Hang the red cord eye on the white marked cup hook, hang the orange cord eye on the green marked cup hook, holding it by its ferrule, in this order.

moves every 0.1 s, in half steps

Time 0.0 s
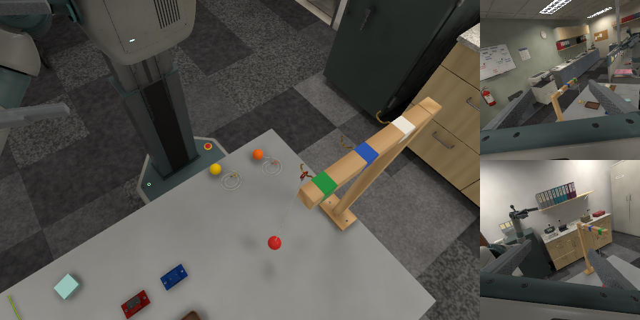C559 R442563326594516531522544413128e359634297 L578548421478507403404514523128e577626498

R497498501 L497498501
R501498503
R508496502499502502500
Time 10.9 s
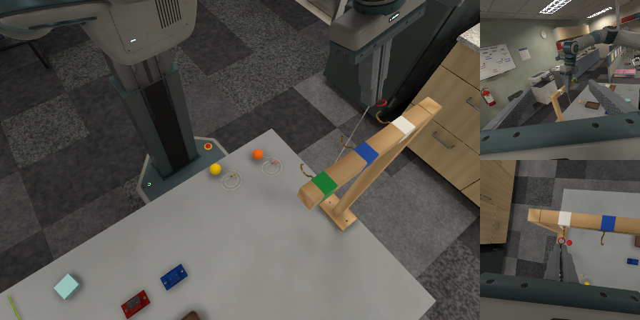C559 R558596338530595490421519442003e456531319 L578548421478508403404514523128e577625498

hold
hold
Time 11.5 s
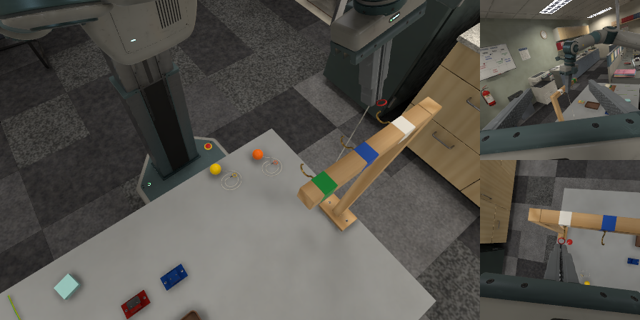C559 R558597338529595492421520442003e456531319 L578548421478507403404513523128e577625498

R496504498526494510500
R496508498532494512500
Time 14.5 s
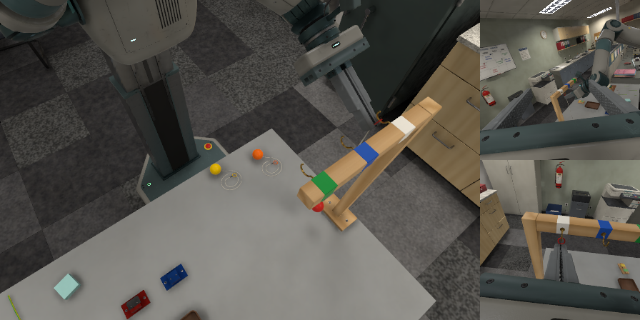C559 R562608332553549431419504441003e468526339 L578548421478507403404513523128e577625498

hold
hold
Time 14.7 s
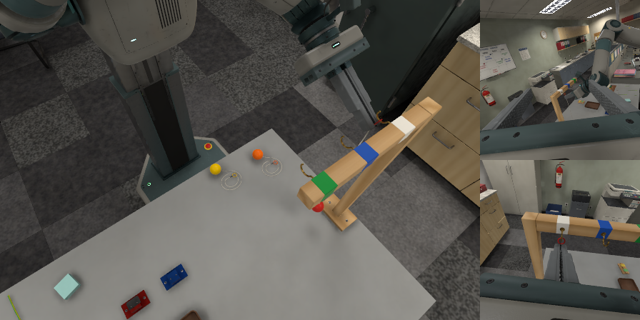C559 R562608332553549431419504441003e468526339 L578548421478507403404513523128e577625498

hold
R497498501500500500523
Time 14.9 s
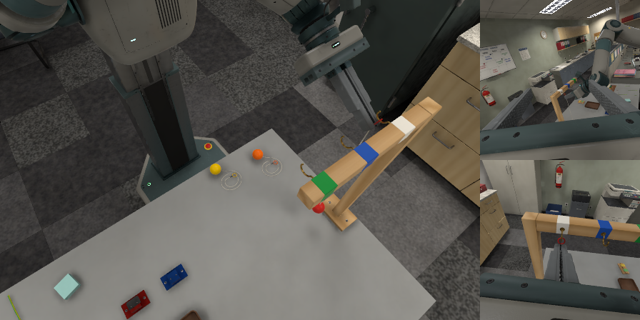C559 R562608332553549431419504441005e468526339 L578548421478507403404514523128e577625498

hold
hold
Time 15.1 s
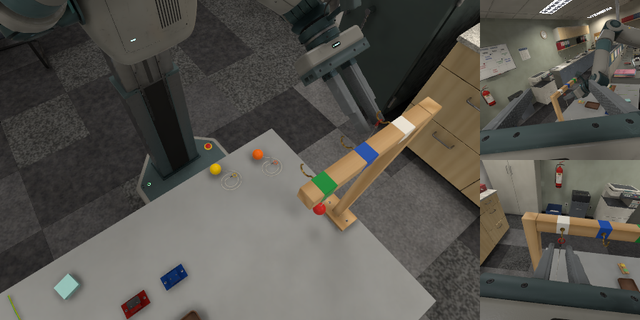C559 R562608332553549431419504441026e468526339 L578548421478507403404514523128e577625498

hold
hold
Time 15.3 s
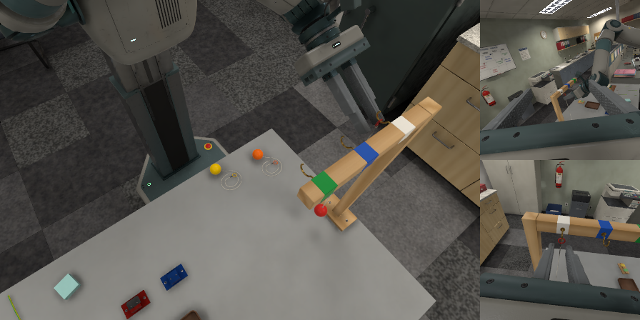C559 R562608332553549431419504441026e468526339 L578548421478507403404513523128e577625498

hold
hold
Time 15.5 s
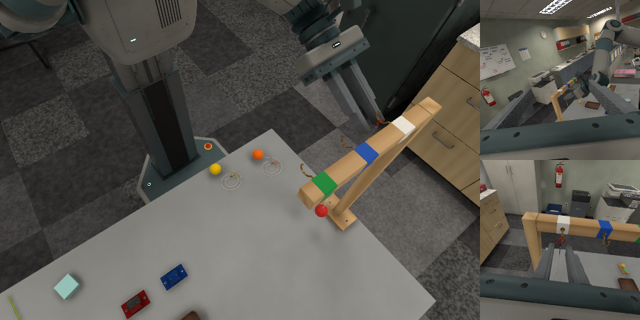C559 R562608332553549431419504441026e468526339 L578548421478507403404513523128e577625498

hold
hold
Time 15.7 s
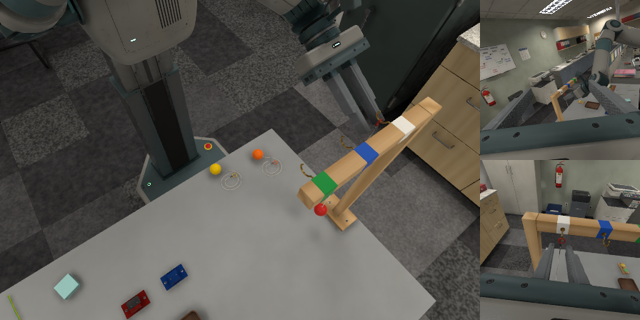C559 R562608332553549431419504441026e468526339 L578548421478507403404513523128e577625498

hold
hold
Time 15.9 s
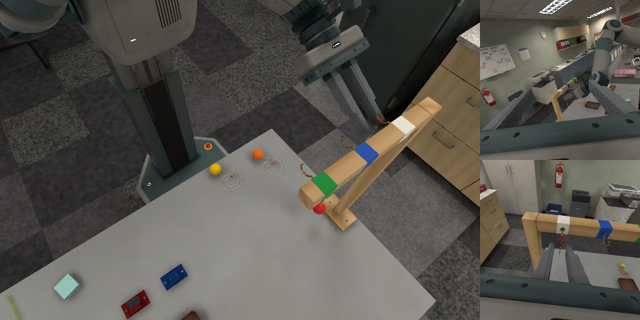C559 R562608332553549431419504441026e468526339 L578548421478507403404513523128e577625498

R491498505
R485498513
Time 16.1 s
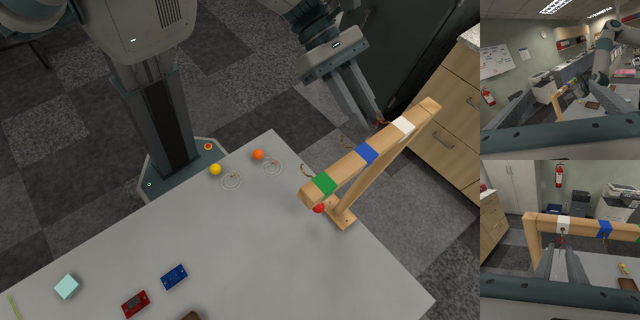C559 R562608332553549431419504441026e468526339 L578548421478507403404513523128e577625498

R472502533502498501500
R459512552504494502500
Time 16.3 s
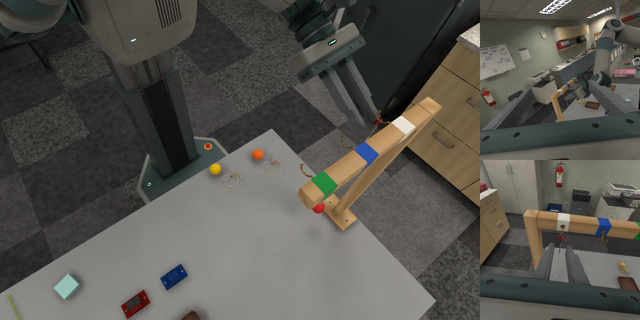C559 R560609335553550431420504441026e468526339 L578548421478507403404513523128e577625498

R448536564508488506500e498498499
R446560570515480511500e498508486
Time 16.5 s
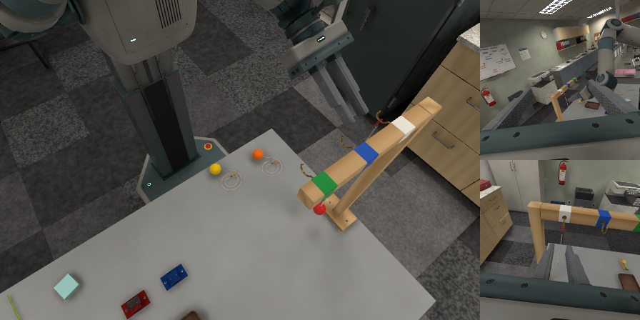C559 R556612340555552434422504438026e468525340 L578548421478507403404514523128e577625498

R450586565518472517500e495522467
R456602557522466523500e495538449
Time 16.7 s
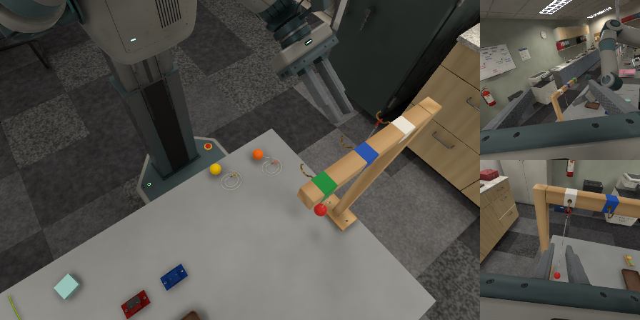C559 R553619346557558442427504432026e468526338 L578548421478507403404514523128e577625498

R462612549523462526500e494548440
R465614543522462528500e495554438
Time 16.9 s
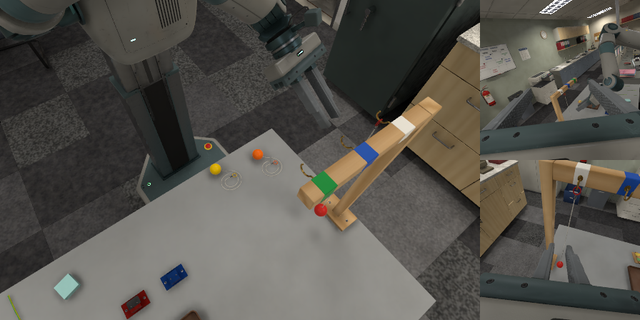C559 R550628349558565451434503425026e467529333 L578548421478507403404514523128e577625498

R465616543521460527500e497556444
R465614543520460529500e500558452
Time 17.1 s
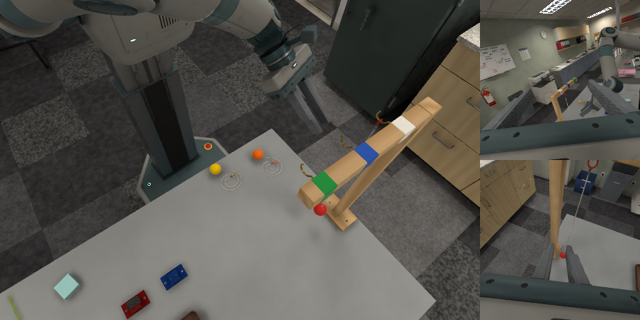C559 R548637352558572462442503418026e467534329 L578548421478508403404513523128e577625498

R465614543519460531500e503558460
R466614541516460532500e507558466
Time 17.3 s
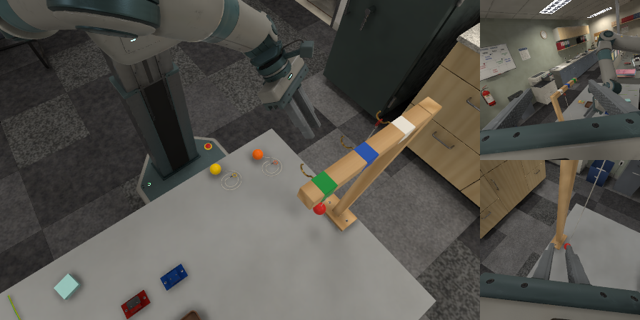C559 R545647356555579471451502413026e467538325 L578548421478507403404514523128e577625498

R466614541516462532500e514558478
R466612540514462533500
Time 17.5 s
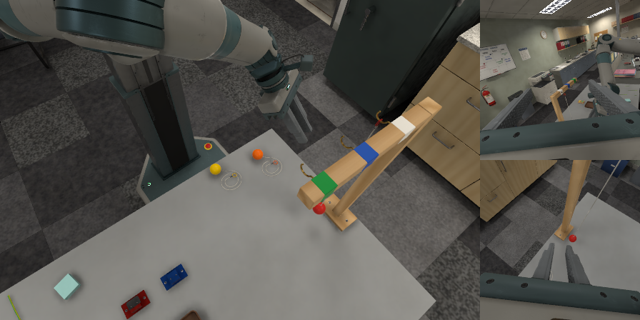C559 R543656359550584480461502408026e467543323 L578548421478507403404513523128e577625498

R466612540512462532500e520574481
R469612539509460533487e522586481
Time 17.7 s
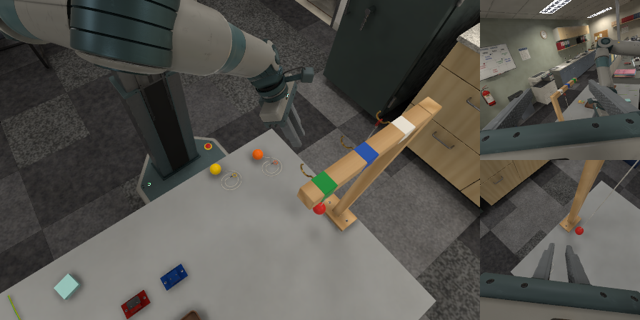C559 R541665362544589488470502404025e469547322 L578548421478507403404513523128e577625498

R469614539508460535500e522604477
R470612537507462534500e521618479
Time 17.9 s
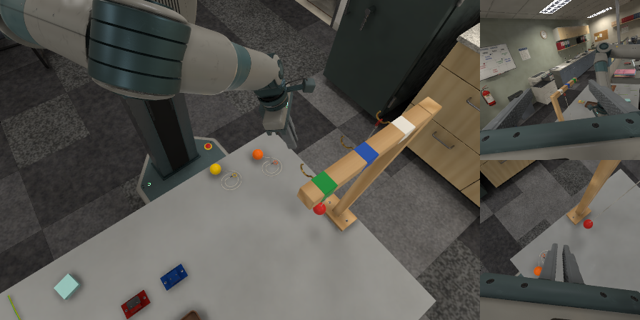C559 R538675365536593494481501402013e471555320 L578548421478507403404513523128e577625498

R470612537504462535500e525624489
R470612537502462534500e525628498
